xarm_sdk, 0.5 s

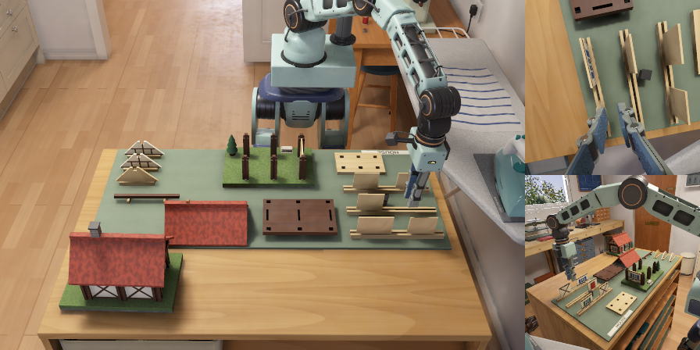R 625 254 125, -2 -3 -100, -100 -8 3, 20. Base. Camera 1638 -92 1069, -75 -2 -66, -2 100 0
arm.set_servo_cartesian([624.9, 254.3, 124.9, 178.5, -1.5, -85.3])
arm.set_gripper_position(123)
base.move(0.0, 0.0, 0.0)

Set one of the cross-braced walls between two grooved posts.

arm.set_servo_cartesian([653.7, 288.0, 107.9, 179.3, -0.9, -89.8])
base.move(0.1, -0.2, 0.0)
